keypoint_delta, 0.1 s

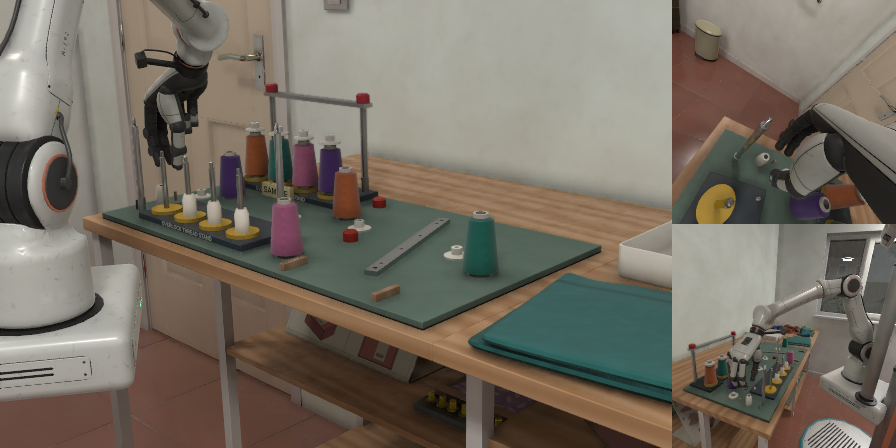R -338 359 1741, 0 100 -2, -56 2 83, 35, tips 21 38 177, 34 95 178, 9 95 178, -14 57 93, -30 56 85. Base. Camera 466, -1 28 96, 100 3 0

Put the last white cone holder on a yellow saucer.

R500513502501501499494499506t500500500r500500500l500500500 B500500500
